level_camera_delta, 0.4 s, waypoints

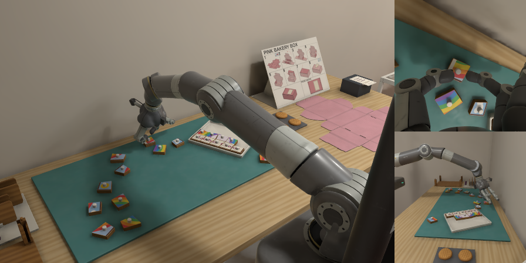R -198 757 1255, -19 92 33, 56 -18 81, 21, tips 0 -23 158, 30 124 157, 0 21 160, -30 122 159. Base. Camera 806, 0 51 86, 100 0 0

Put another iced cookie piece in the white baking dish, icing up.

R500515500500500500485t500506500i500500500m500491500r500503497 B500500500
